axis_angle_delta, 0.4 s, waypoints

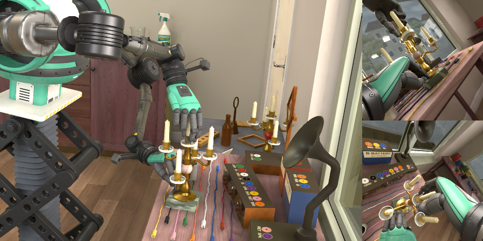R 473 -108 275, 0 0 -100, 61 -79 0, 25, tips 15 27 125, 24 67 125, 6 67 125, -10 40 66, -22 39 59. L 449 -75 102, 63 -44 -64, -52 37 -77, 0, tips 16 -46 122, 25 -51 126, 6 -48 125, -10 -42 60, -22 -40 55. Base. Camera 646 -1237 703, -16 93 -32, 98 19 6

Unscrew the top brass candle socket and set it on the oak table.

right position: 0.2 0.0 -0.1; rotation: -0.03 0.06 1.00 1.1; gripper: 1.4; thumb: 0.0 0.7 0.0; index: 0.0 -0.4 0.0; middle: 0.0 -0.5 0.0; ring: 0.0 0.0 0.0; little: 0.0 0.0 -0.1
left position: 0.0 0.0 -0.1; rotation: 0.79 0.60 -0.15 0.1; thumb: -0.1 -0.1 -0.1; index: -0.3 0.6 -0.2; middle: 0.0 0.3 -0.2; little: 0.0 0.0 0.0
base: 0.0 0.0 0.0
